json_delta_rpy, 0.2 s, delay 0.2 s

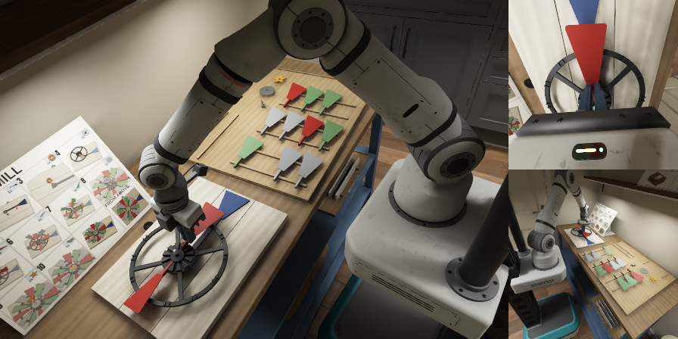R 459 384 74, 0 1 -100, -100 -8 0, 5. Base. Camera -30 615 744, 51 -50 -70, -78 -61 -13

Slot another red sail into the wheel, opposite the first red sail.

{"arm": {"position": {"x": 0.2, "y": 1.8, "z": -2.8}, "grip": 0.00}}
